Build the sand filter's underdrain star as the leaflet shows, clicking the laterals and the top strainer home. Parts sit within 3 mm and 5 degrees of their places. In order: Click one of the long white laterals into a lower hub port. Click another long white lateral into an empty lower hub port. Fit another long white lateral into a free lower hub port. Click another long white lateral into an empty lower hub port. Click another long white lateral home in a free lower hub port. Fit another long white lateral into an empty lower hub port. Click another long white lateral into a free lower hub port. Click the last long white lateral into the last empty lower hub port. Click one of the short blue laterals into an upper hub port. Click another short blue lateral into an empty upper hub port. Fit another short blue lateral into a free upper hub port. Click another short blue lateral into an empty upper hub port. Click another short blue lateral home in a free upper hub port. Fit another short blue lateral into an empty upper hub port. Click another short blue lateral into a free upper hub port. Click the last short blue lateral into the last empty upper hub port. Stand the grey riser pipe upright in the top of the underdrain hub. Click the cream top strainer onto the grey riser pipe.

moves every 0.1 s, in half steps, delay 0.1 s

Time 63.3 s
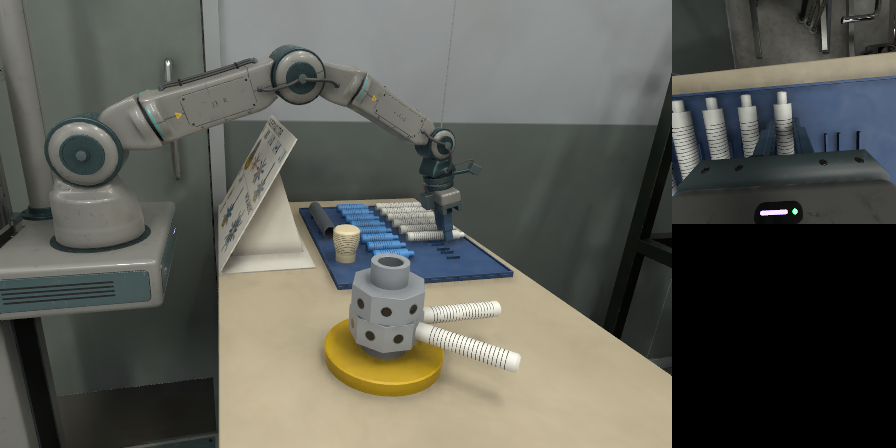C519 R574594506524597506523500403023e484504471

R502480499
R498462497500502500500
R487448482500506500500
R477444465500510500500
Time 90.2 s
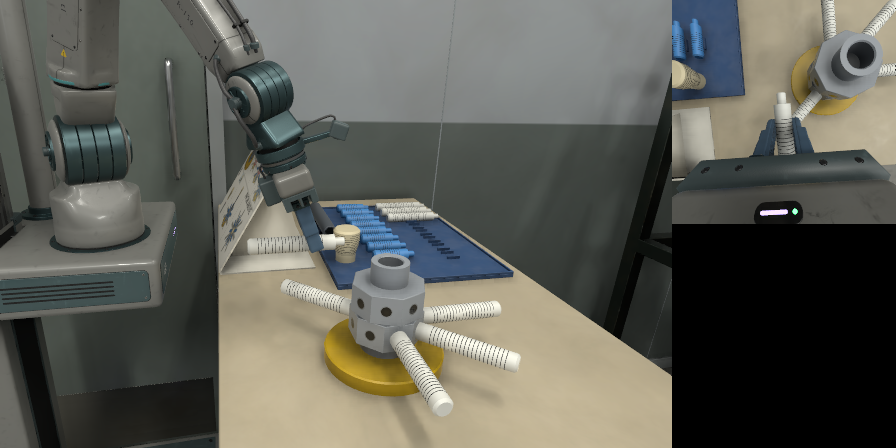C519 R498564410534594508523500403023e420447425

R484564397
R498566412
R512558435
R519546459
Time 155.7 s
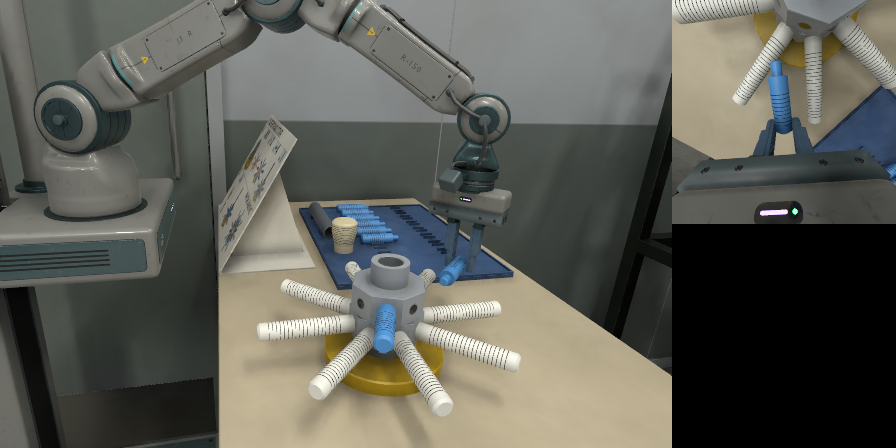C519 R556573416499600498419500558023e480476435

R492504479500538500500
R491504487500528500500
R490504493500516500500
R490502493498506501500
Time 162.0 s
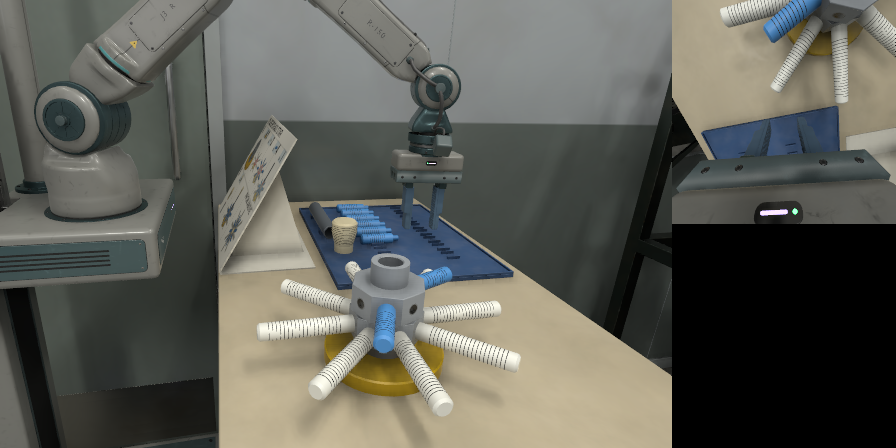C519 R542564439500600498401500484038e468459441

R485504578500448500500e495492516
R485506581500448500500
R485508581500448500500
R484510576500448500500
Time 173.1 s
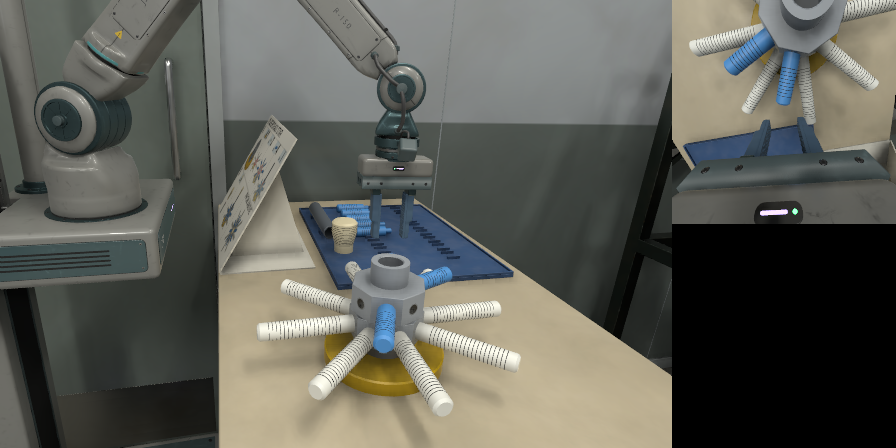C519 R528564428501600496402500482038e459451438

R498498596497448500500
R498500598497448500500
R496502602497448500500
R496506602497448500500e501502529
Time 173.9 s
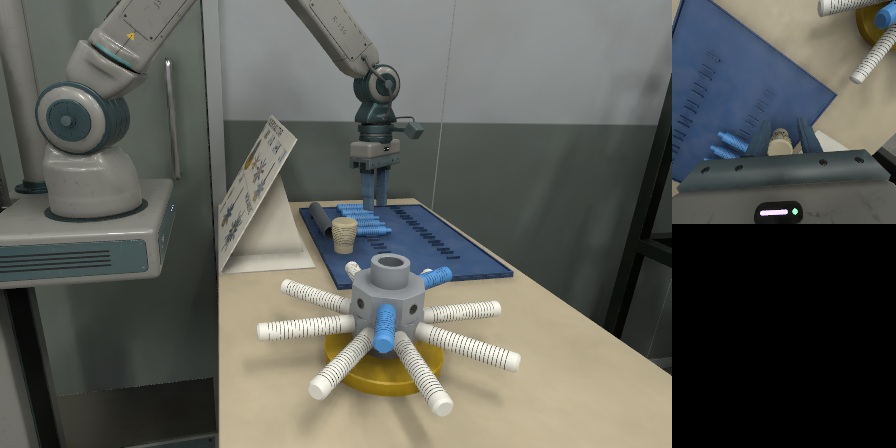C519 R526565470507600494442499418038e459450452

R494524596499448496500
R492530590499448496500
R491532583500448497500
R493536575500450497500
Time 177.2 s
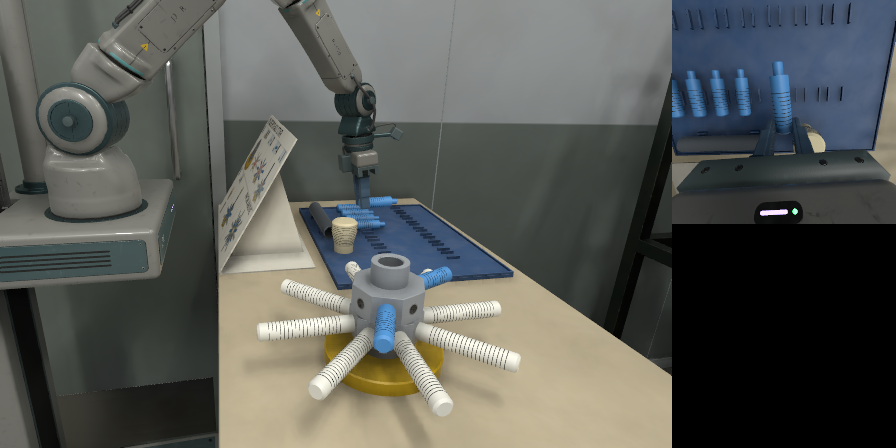C519 R522571495514599503529499404023e464455456

R488428399500488500500
R478442392500488500500
R470454388500486500500
R461468385501486502500e440470438
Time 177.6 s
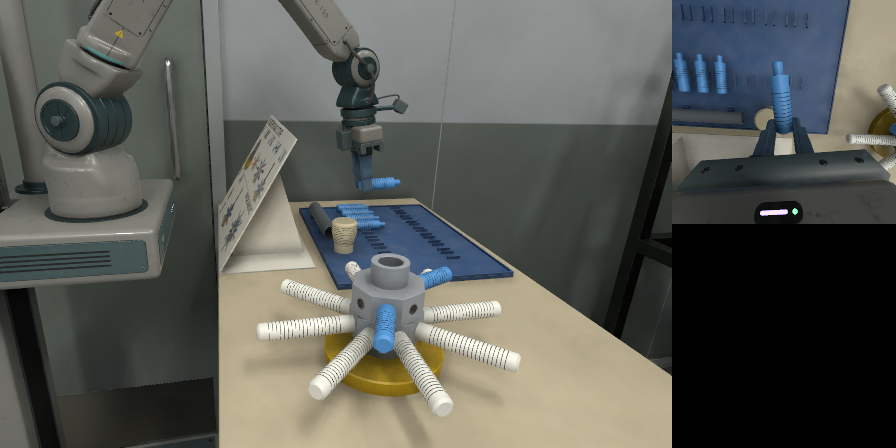C519 R519556473513599505538499407023e452445440

R453480385501488502500e439474443
R446492386500488500500e440478452
R443498388500488500500
R441504389500490500500
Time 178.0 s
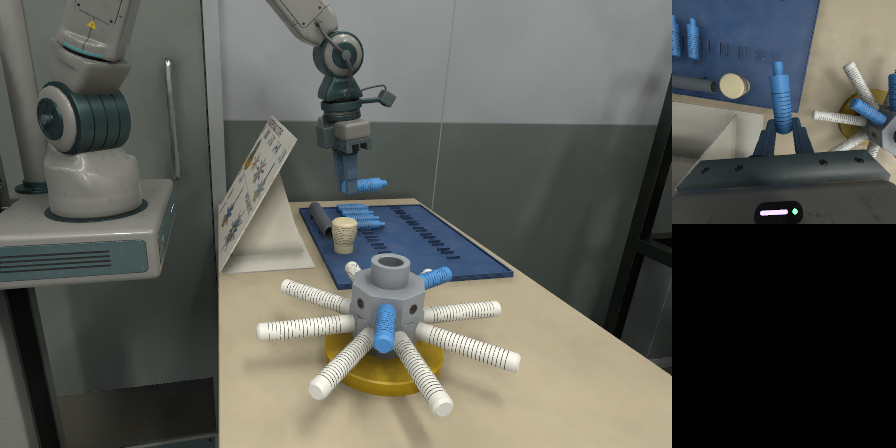C519 R509553448513599506547500411023e438439428

R439508389500490500500
R440512390500490500500
R440514390500492500500
R443518388498492501500
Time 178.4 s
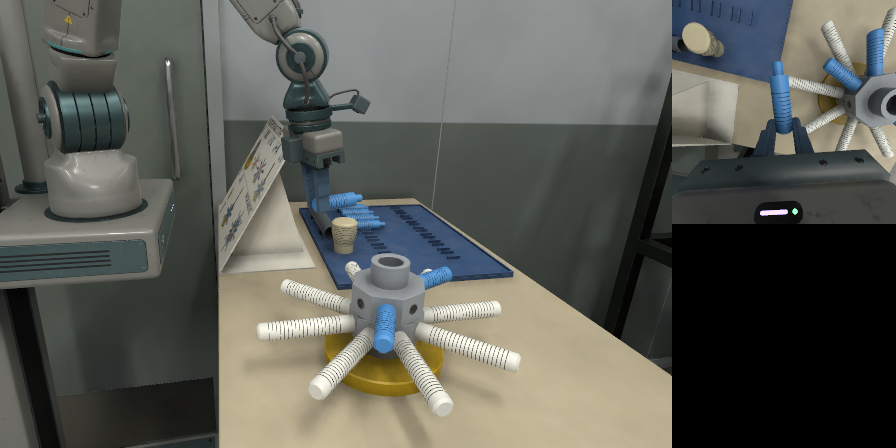C519 R497555424512599507553500415023e427437421

R449520386498492501500
R458526385500494500500
R468530382500496500500
R484536380500496500500
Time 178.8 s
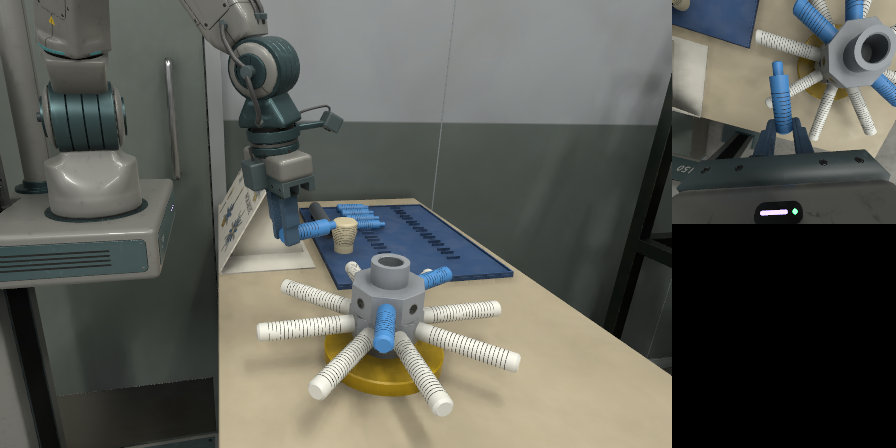C519 R487560399511599508557500418023e421438411

R499540384499496498500
R513540396
R522538412498498501500e518550433
R530534439
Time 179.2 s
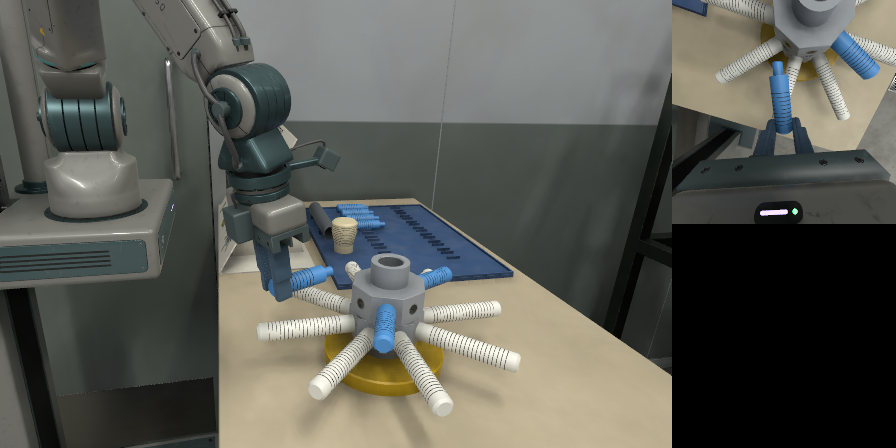C519 R488568375512599508559500419023e423447395

R532528462
R527516486
R520506503
R510502507
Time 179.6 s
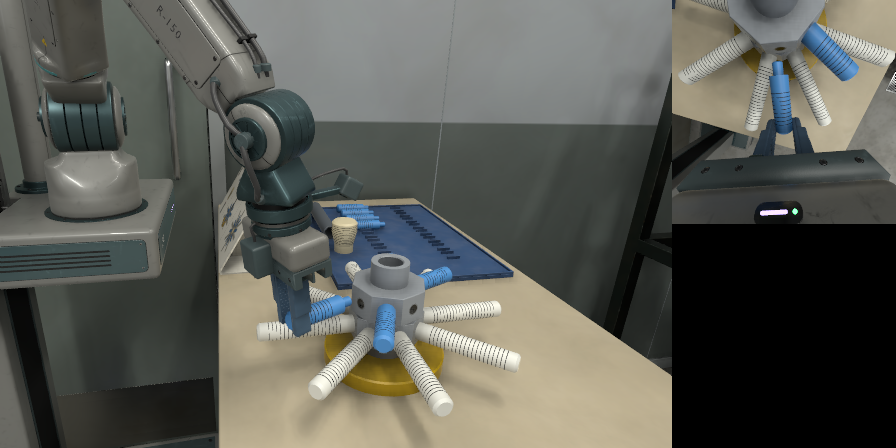C519 R494573368511599508559500419023e427455387

hold
R501500502
R501500502
hold
hold
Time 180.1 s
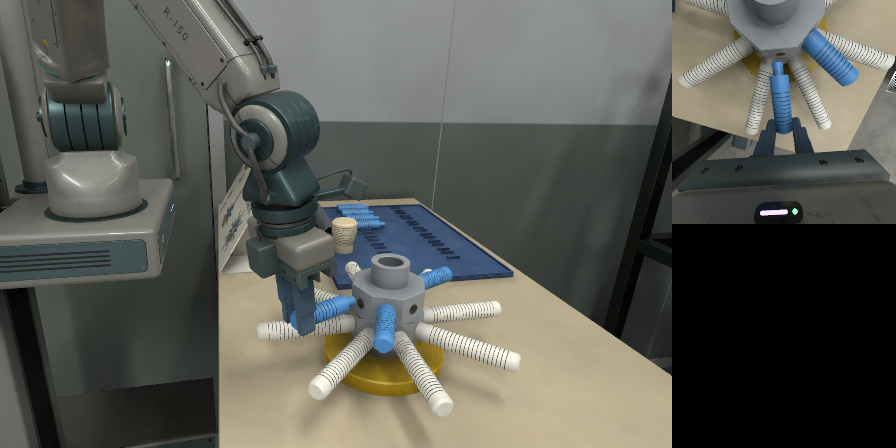C519 R495573369511599508559500419023e429455387

hold
hold
R503504498
R505506496
R508506497498502501500
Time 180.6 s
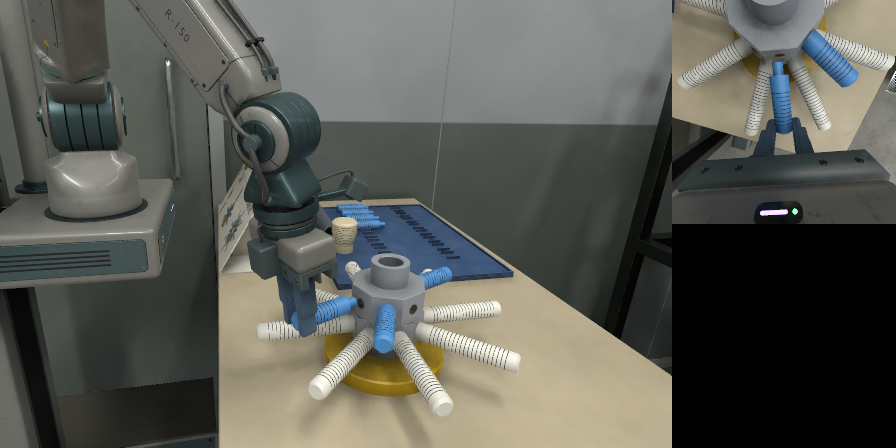C519 R496574369511599508559500419023e429455387

R508502501
R510500507
R509500509
R508500507
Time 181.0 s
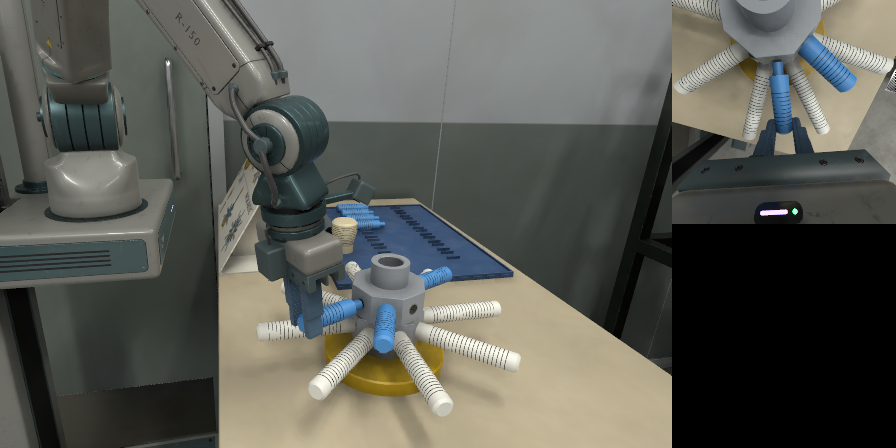C519 R498574370511599507558499419023e431456387

R509500506
R510500507
R510500507
R510500507
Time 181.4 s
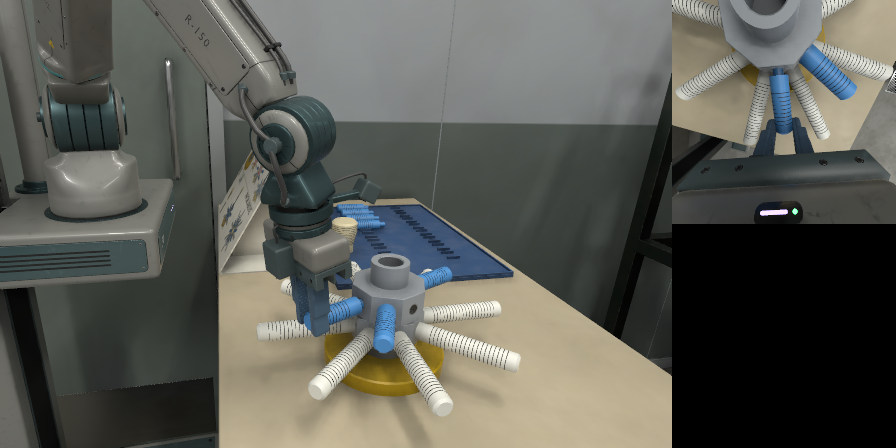C519 R500575371511599507558499419023e432456387

R509500506
R509500506
R510500507
R514500509
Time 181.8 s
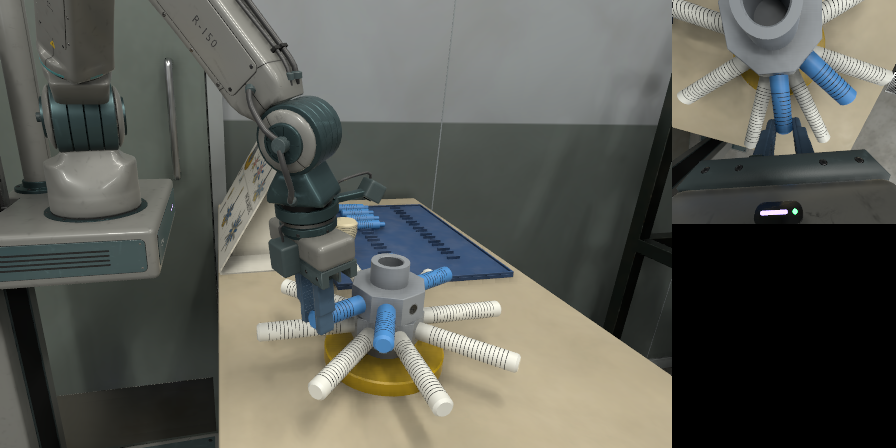C519 R501574372510599507558500419023e434456388

R518500511
R522500513
R525500517
R503500500 B500500500
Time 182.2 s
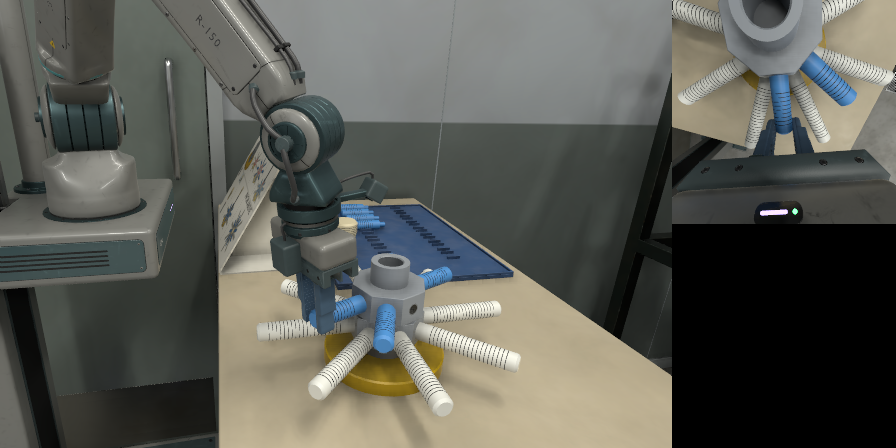C519 R501574372509599507558500419023e435457388

hold
hold
hold
hold
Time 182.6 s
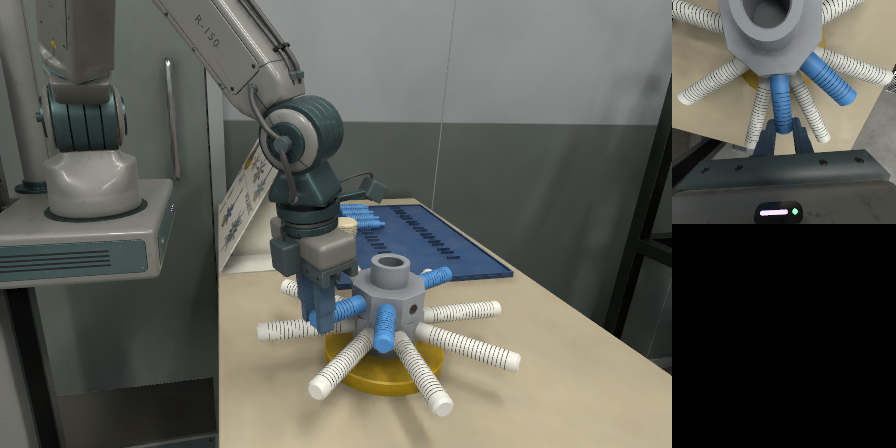C519 R501574372510599507558500419023e434456388

hold
R500500500
R498500497
hold
hold
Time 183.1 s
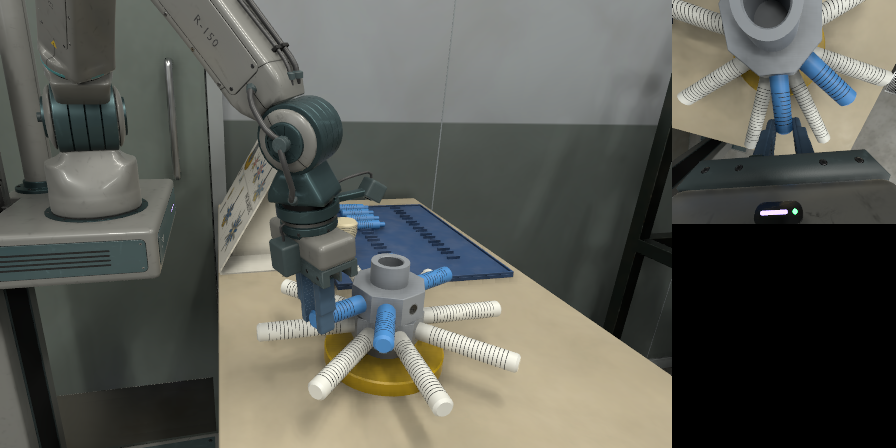C519 R501574372510599507558499419023e434456388

R500500500 B500500500
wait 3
R500500500500500500515
hold
hold
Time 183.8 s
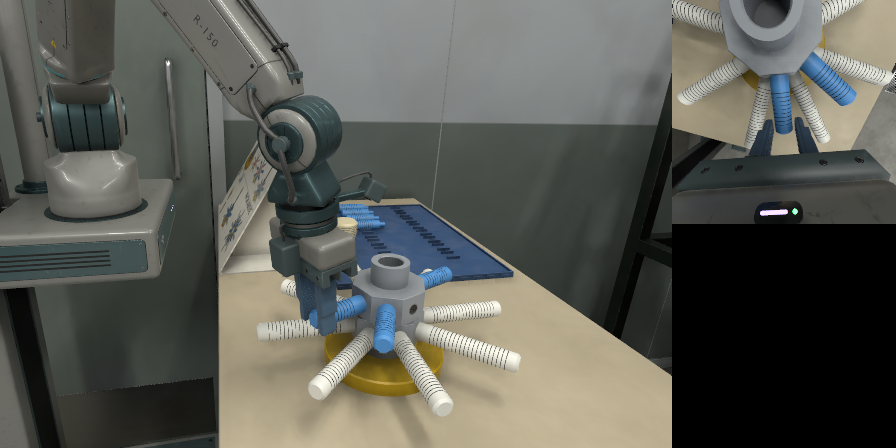C519 R501574372510599507558499419038e434456388

hold
R499492498
R498472497
R497458502
R501458514
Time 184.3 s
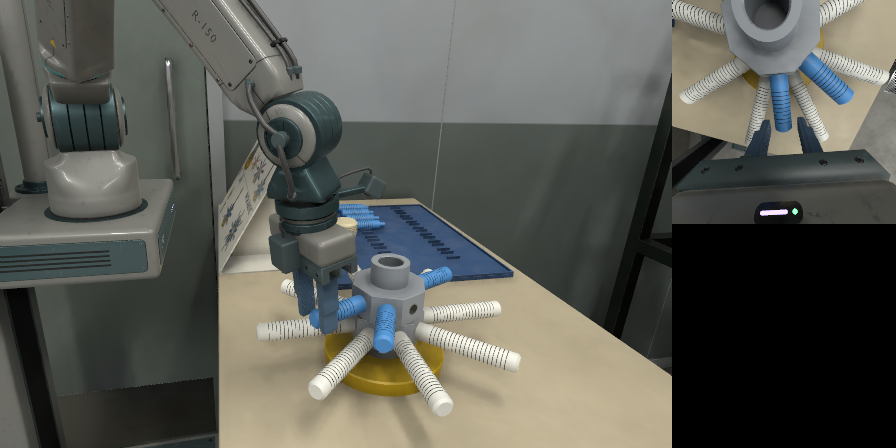C519 R501572372510599507558499419038e432455389

R509464536502502499500
R515468568502506499500
R521468596500508500500
R525470616500508500500
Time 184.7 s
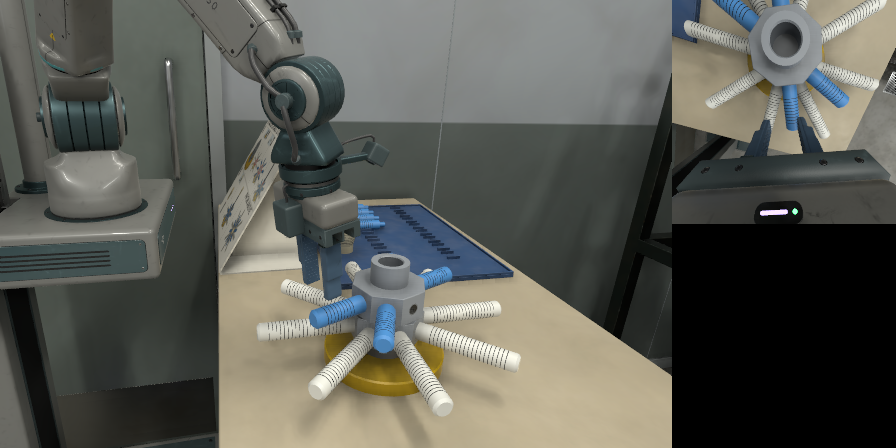C519 R502564379511599507557499418038e431449395

R528474623500508500500
R528476623501508502500
R528478623501508502500
R528484626500508500500
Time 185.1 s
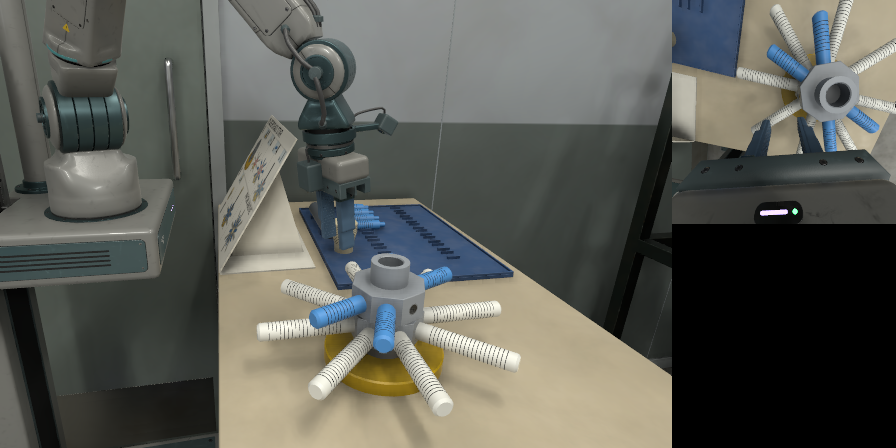C519 R507558405512599506551499414038e434443410

R529486625500508500500
R529488625500508500500e524496547
R529494625500508500500
R528498626502508499500
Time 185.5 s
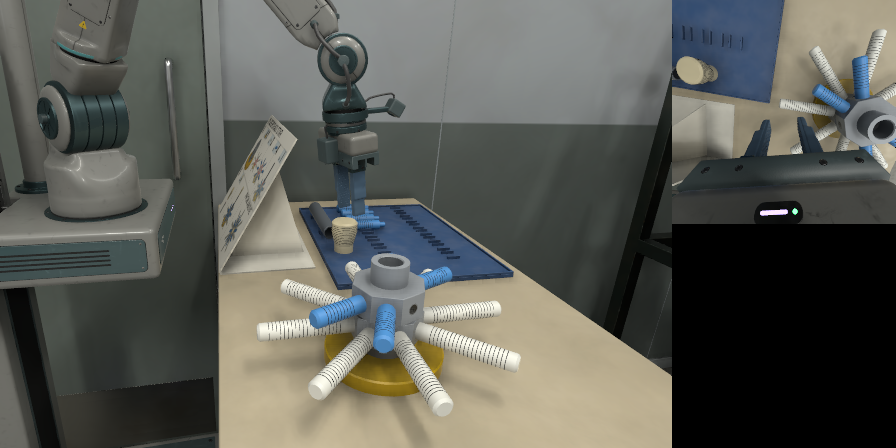C519 R513555433512599505546499411038e438441422

R526502627502508499500
R525506626500508500500
R522512625500510500500
R518520626500510500500
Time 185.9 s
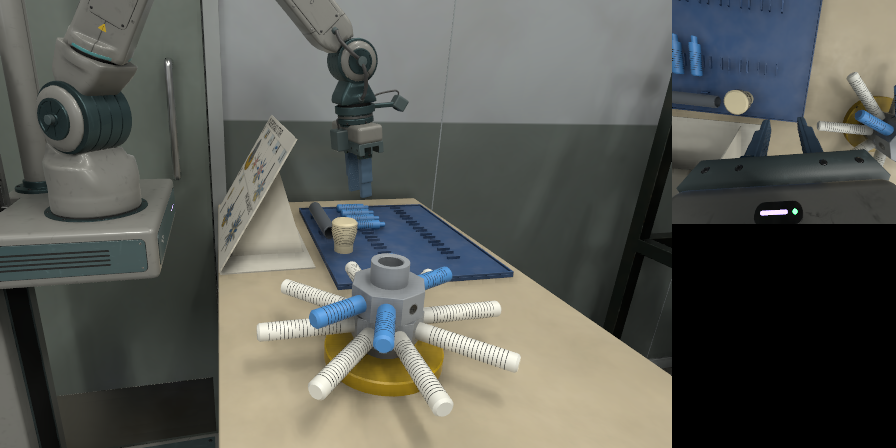C519 R518555460513599505541499409038e446442433

R509530625502510499500
R504538621502510499500
R500544619500512500500
R497550618500512500500e542538574
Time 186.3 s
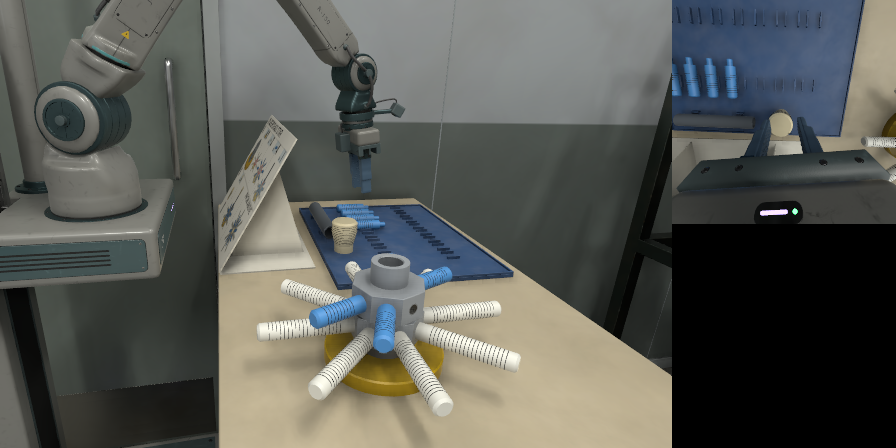C519 R520561487513599505533500406038e455447448

R494556611502510499500e536542573
R494556594500510497500e529542570
R494552574499508498500e523538562
R497548550500506500500
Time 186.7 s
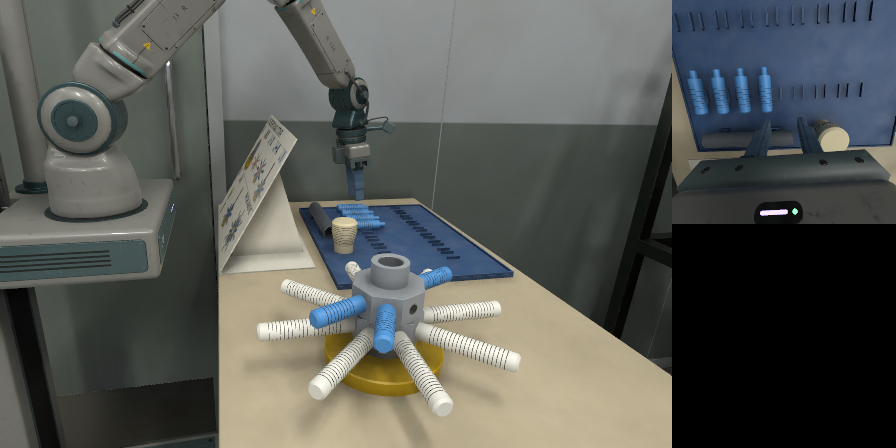C519 R518573510514599504526500403038e462456464

R498542524
R499532508502502499500
R500522500
R499512498
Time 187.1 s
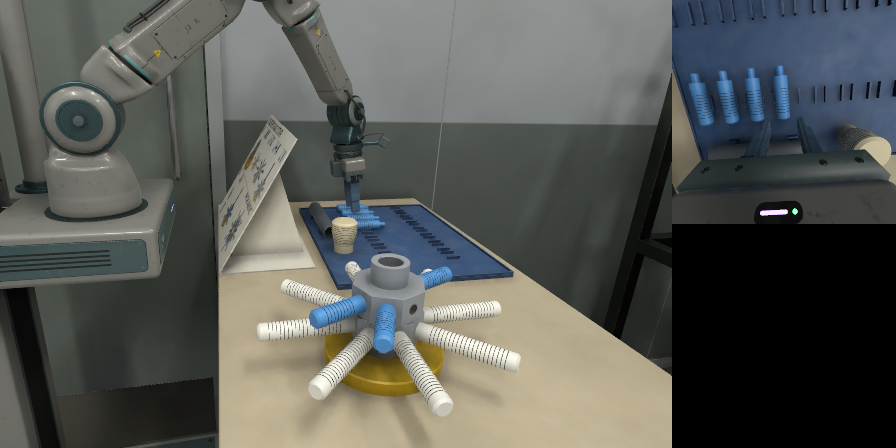C519 R517581517514599503523500403038e466462471

hold
R500500500
hold
hold
R502518503
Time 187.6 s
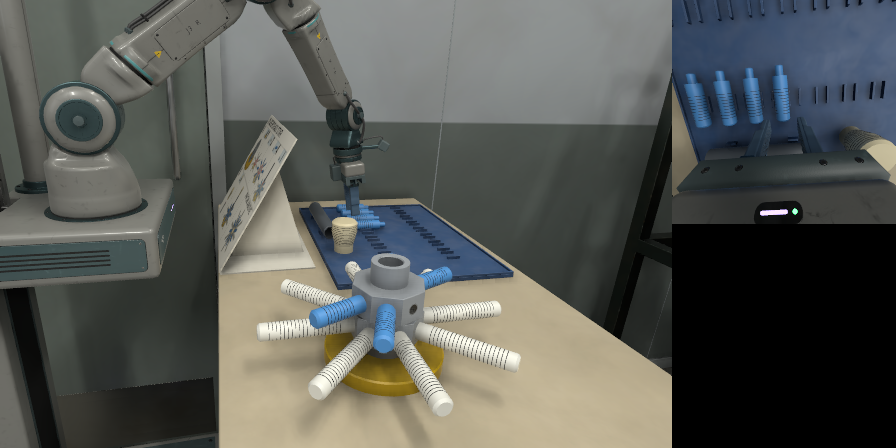C519 R518583517514599504522500403038e466462472

R505536504498500501500
R505544504
R503540500
R499530498
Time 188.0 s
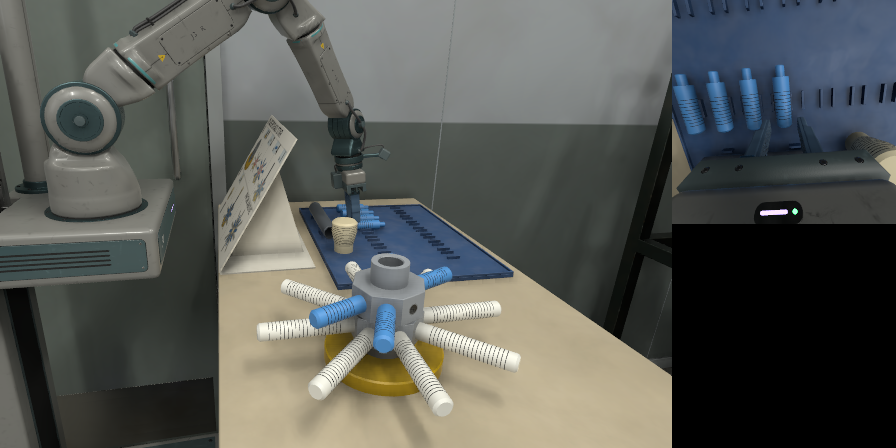C519 R518589518514599503522500403038e469466474

R499520498500500500462
R500510500
hold
hold
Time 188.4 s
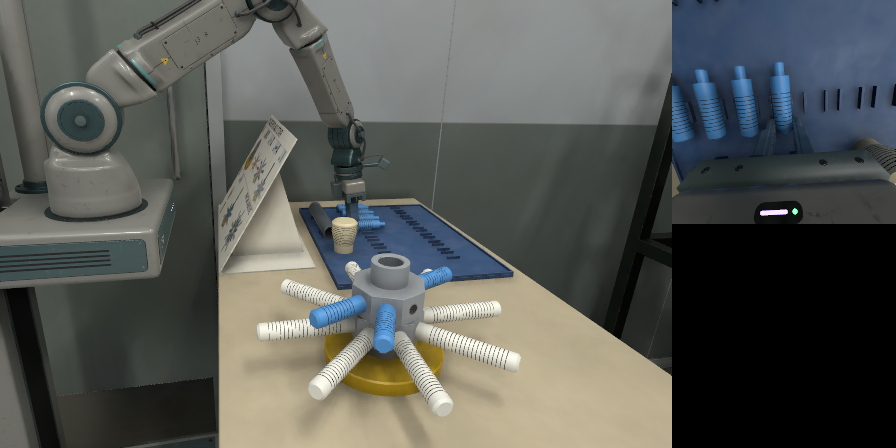C519 R518594518514599503522500403023e470469476

R500498500
R500482500
R499460496500502500500
R501442482500510500500
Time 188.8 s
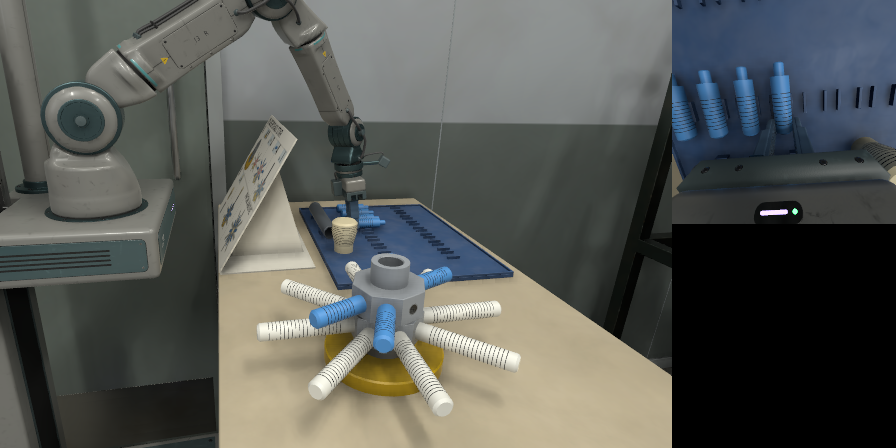C519 R518592518514599503522499403023e470468475

R503434463500516500500
R504424438500522500500
R503414419500526500500
R499414407500530500500
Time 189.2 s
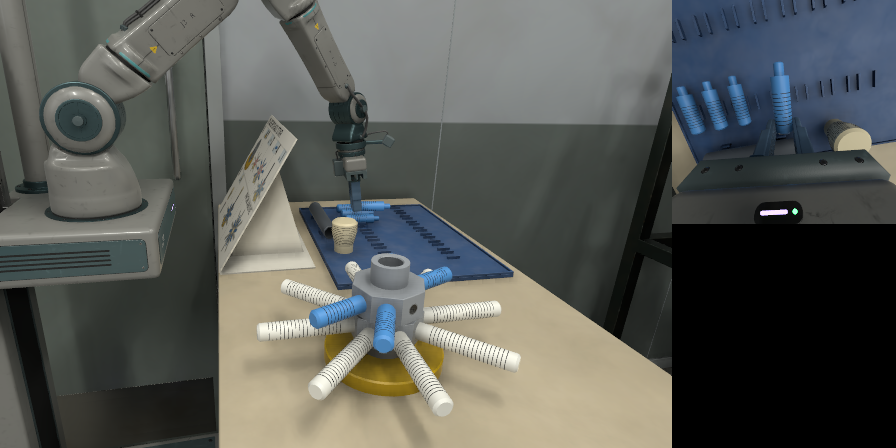C519 R519577508514599501509500400023e464459469

R494420400500530500500
R488432395500528500500
R480440391498528501500
R469452386498528501500
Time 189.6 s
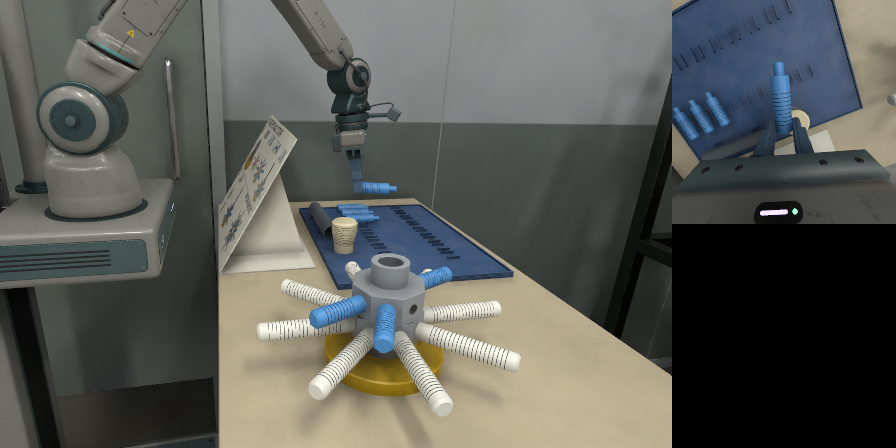C519 R518560486514599498488500401023e452446457

R462464384500528500500e443464453
R457480383500528500500e447470455
R452492384500528500500
R449506386498530501500
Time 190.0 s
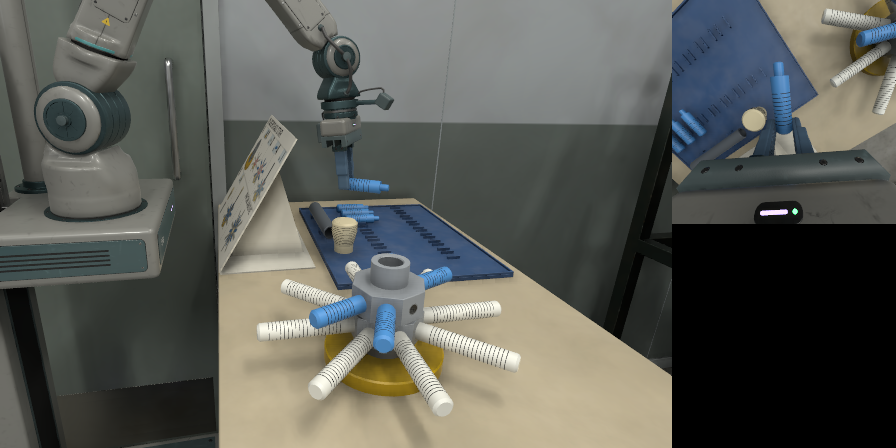C519 R510554461514599496467500405023e440438447

R452518387498534501500
R460538388498538501500
R472554394500542500500
R487566408500542500500
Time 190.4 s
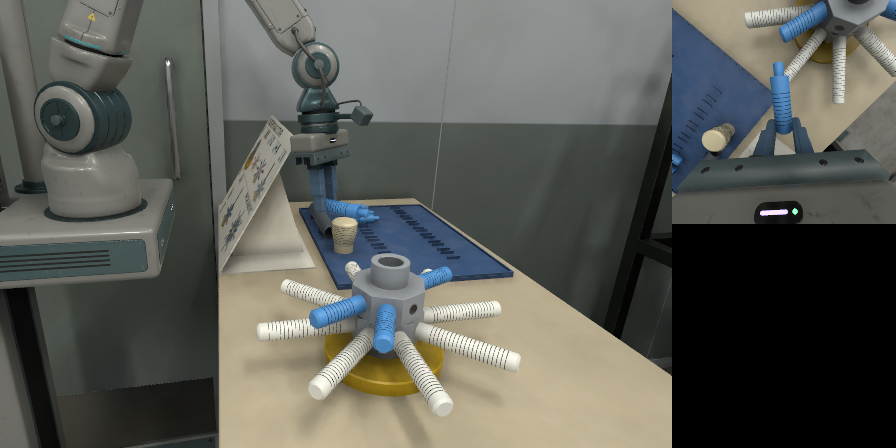C519 R501560437512599492444500417023e435436441

R501566423498542501500
R509554441498536501500
R514538458499528498500
R512520472499516498500
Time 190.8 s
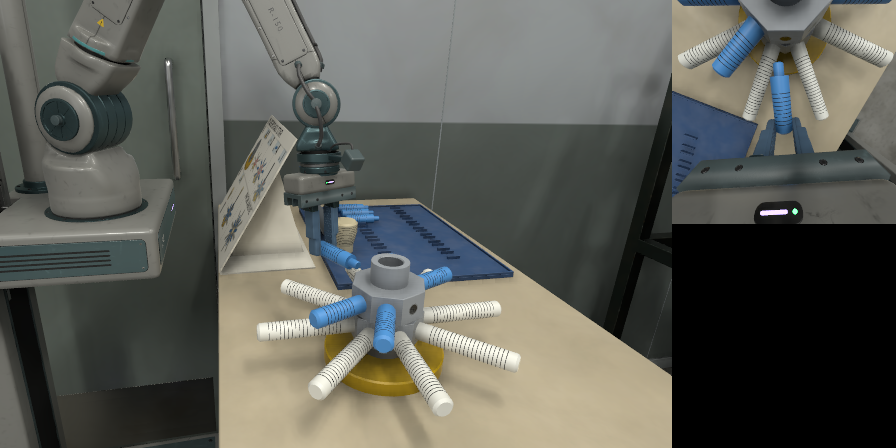C519 R502572421508599489423500436023e446442436

R510508483
R509502491500502500500
hold
R500500497
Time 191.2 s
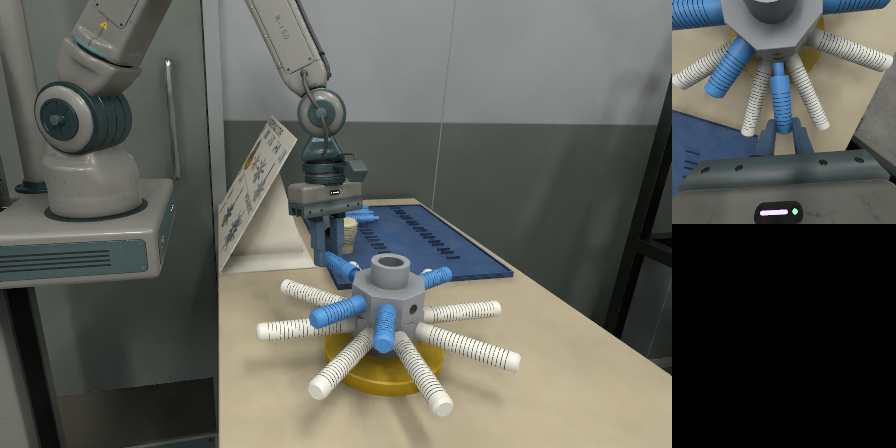C519 R504574418508599489419500441023e450444435

hold
hold
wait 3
R503498498
R505498494
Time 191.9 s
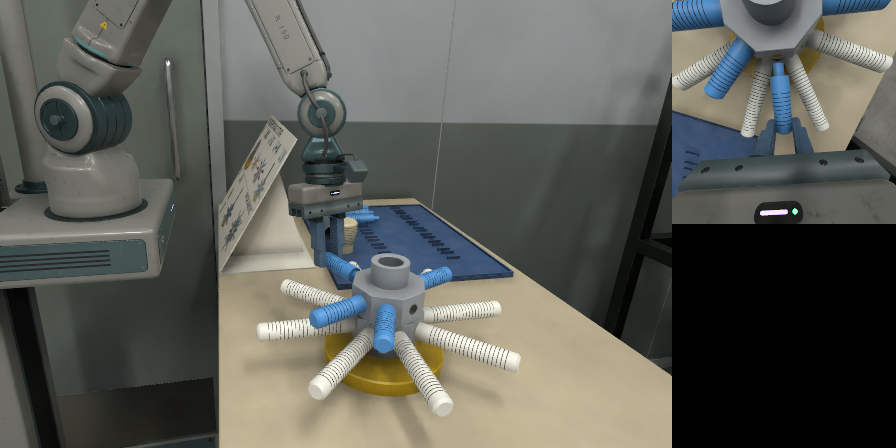C519 R504574418508599489420500441023e450444435

R507500492
R507500490499500498500
R507500490
R506500491
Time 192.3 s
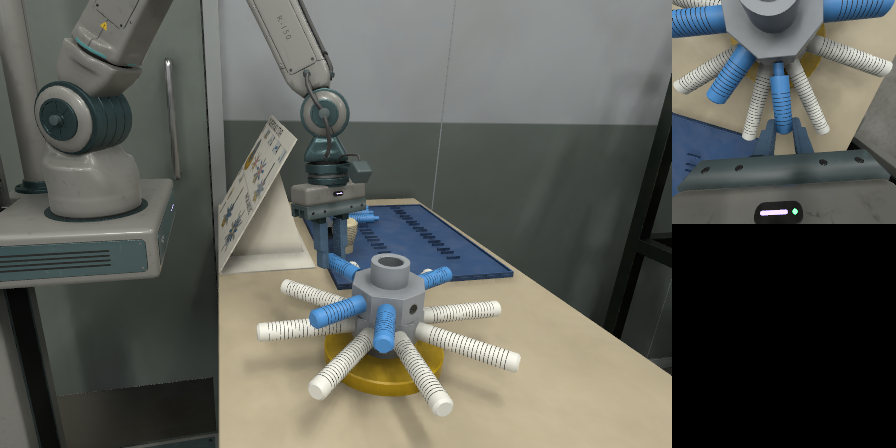C519 R505574416508599489420500441023e451445434

R507498490
R507498490
R506500491
R506500491
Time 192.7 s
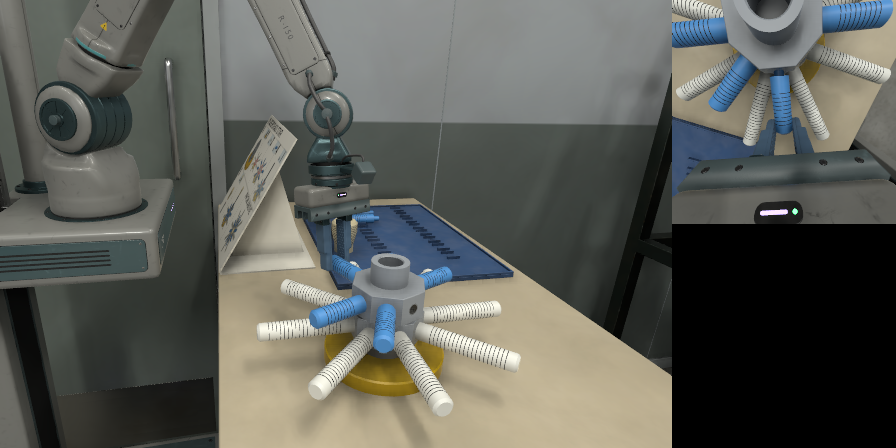C519 R507574414509599488420500441023e451445433

R507500490
R507500490
R511500487
R513500483
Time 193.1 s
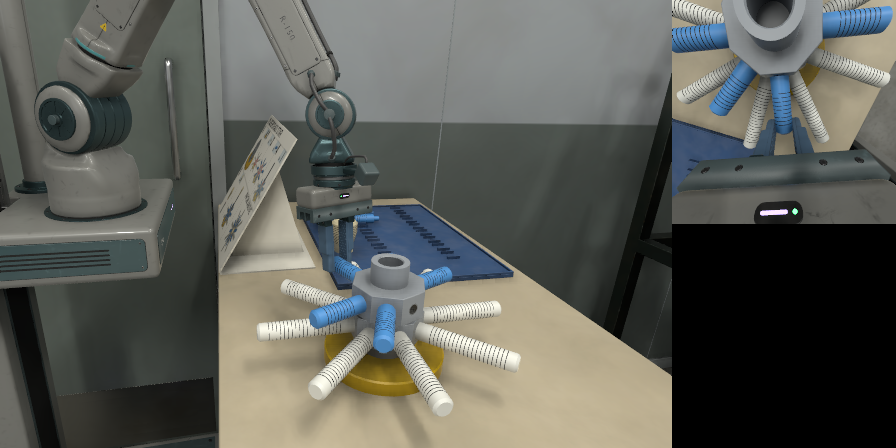C519 R507574413508599489420500441023e452446432

R515500479
R502502499500500500500 B500500500
R502500499499500498500
hold
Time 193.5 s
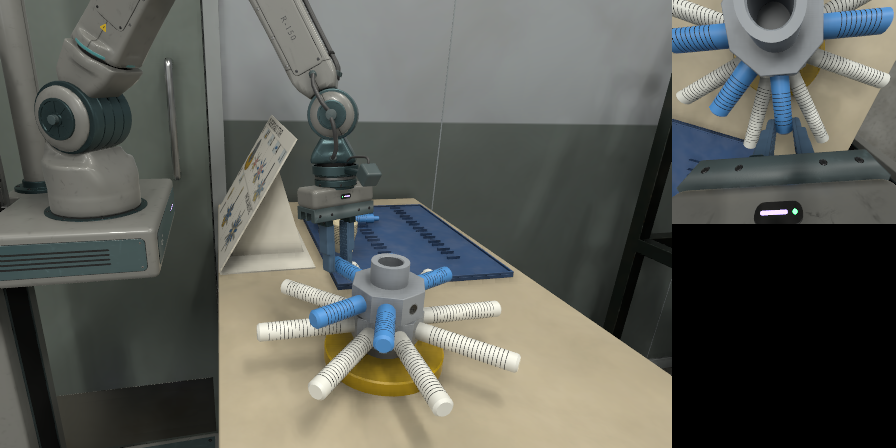C519 R507574413507599489420499440023e452446431

hold
hold
R502500496
hold
R500500500498500497500
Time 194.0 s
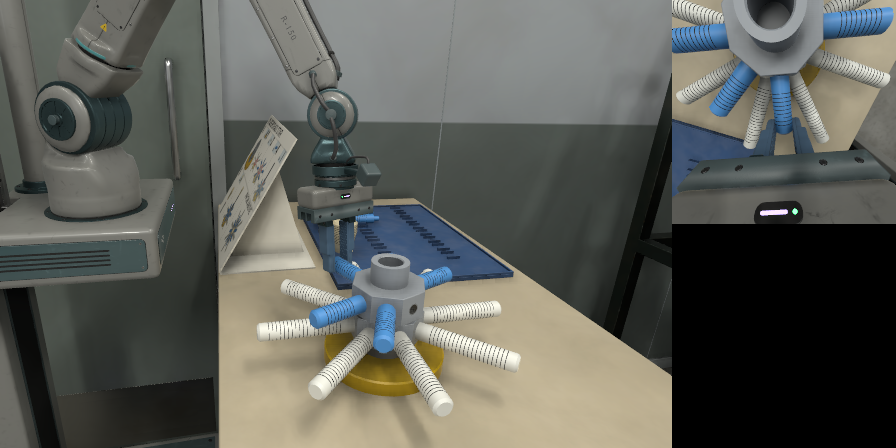C519 R507574413508599489420499440023e452446432

R497500502
hold
hold
R500500500
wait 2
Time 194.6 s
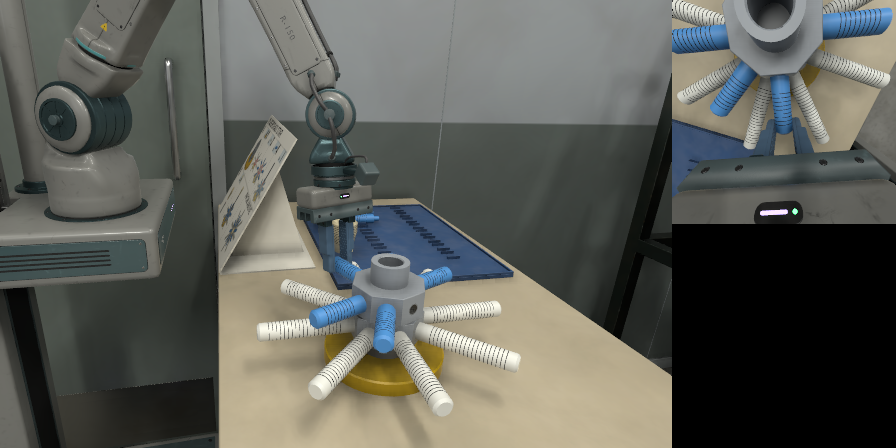C519 R507574413509599488420500440023e452446432

hold
R500500500500500500515
hold
hold
hold
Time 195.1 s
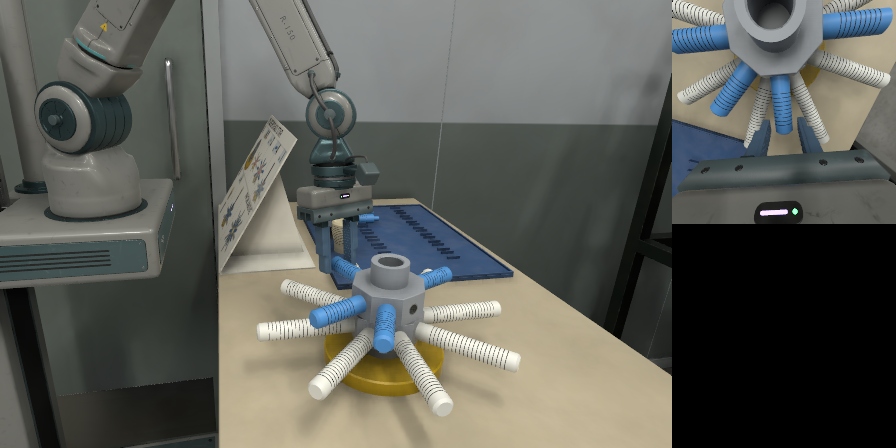C519 R507574413509599488420500440038e452446432

R498494501
R498474504
R499458508500498500500
R503454515500494500500
R511456532500488500500
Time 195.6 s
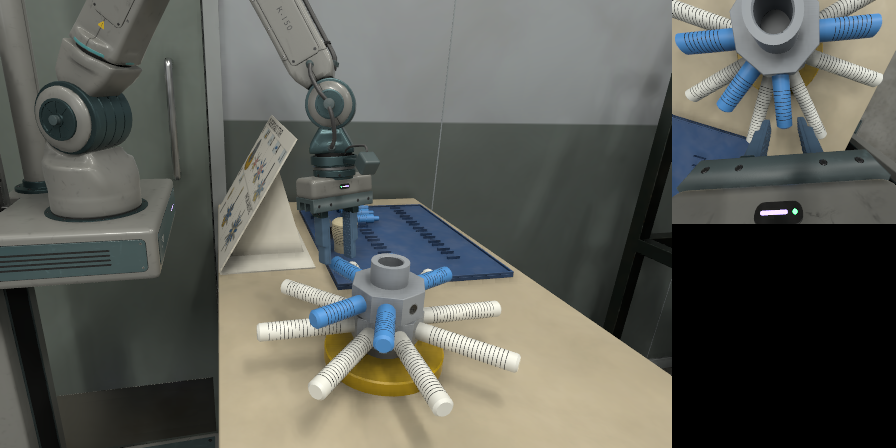C519 R507569414509599488420500440038e448443433

R520456562500478500500
R527456592500472500500
R530460609501470502500
R529468618501468502500
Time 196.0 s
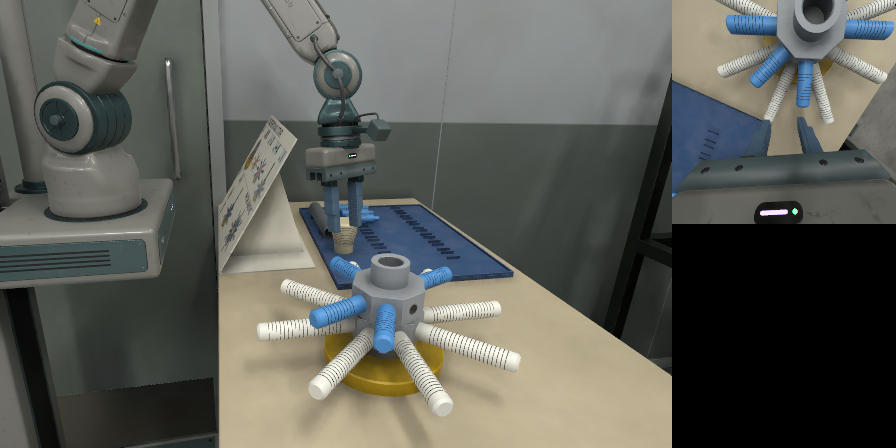C519 R511560426511599489429500429038e443440438

R526480620500468500500
R521490623500468500500
R516502627500466500500
R512512625500466500500
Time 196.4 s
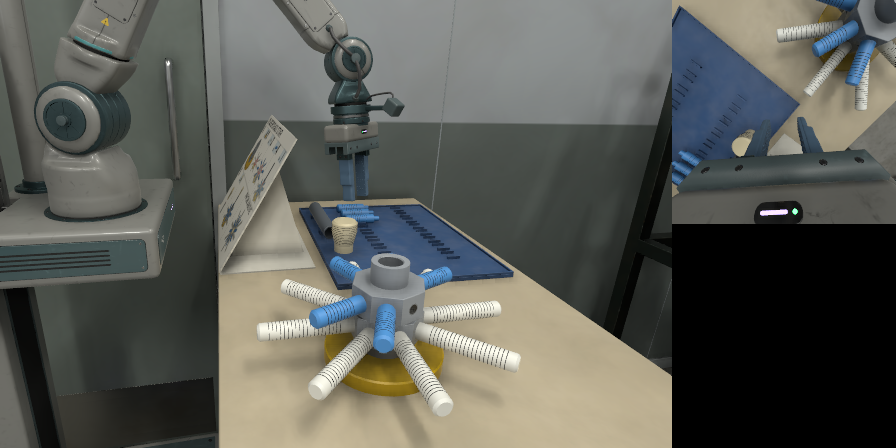C519 R515555452512599492448500415038e443440446

R508520626501468502500
R505524625503468500500e532522534
R504528624502468499500e534526537
R501532620500468500500
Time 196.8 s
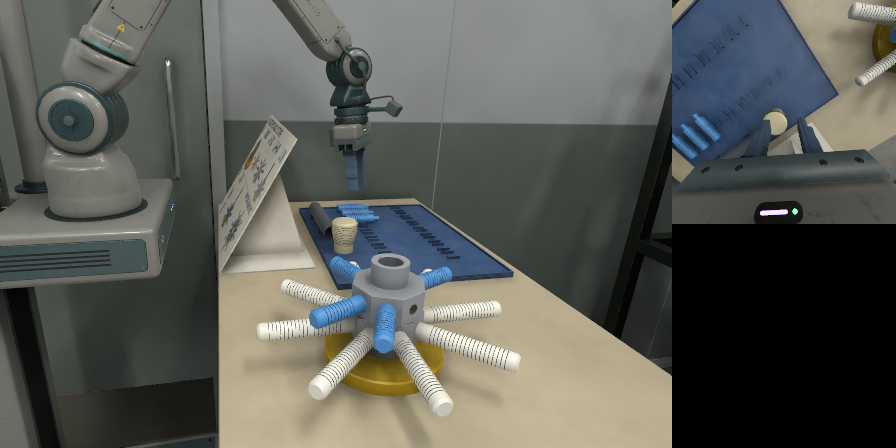C519 R517558476513599495467499405038e449443454

R501536623500466500500
R501542620502466499500
R499546617502466499500
R499546610501468502500
